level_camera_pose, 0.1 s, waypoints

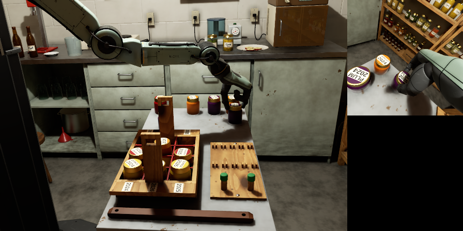R 221 459 1186, -2 99 14, 99 0 15, 26, tips 19 24 148, 19 87 150, 8 52 78, -13 49 70. Base. Camera 531, -2 38 92, 100 5 0
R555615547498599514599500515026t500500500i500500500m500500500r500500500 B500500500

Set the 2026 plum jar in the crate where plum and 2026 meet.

R555604547497599514599500515011t502517497i503482496m500502498r500502497
